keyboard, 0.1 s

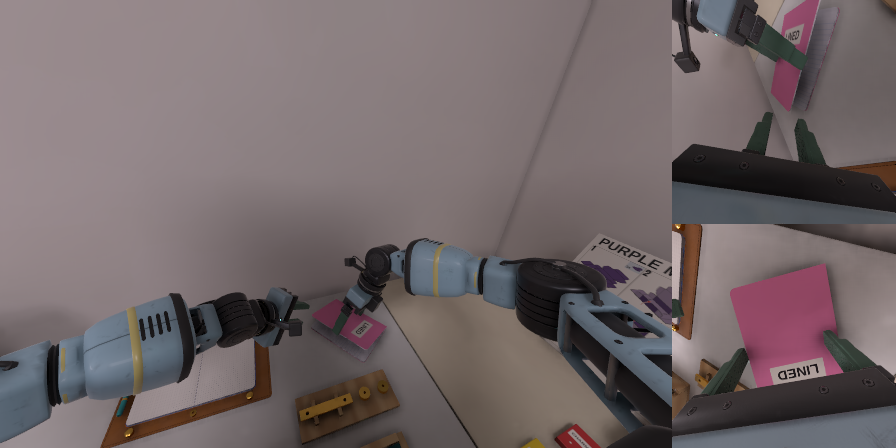R 36 555 462, -38 92 -6, 58 28 77, 105. L -88 496 429, 46 65 61, -39 76 -52, 32. Base. Camera 596, 0 49 87, 100 0 0

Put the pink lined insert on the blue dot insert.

R> d2 r4 w3 k3 j2 x2 L> d7 w2
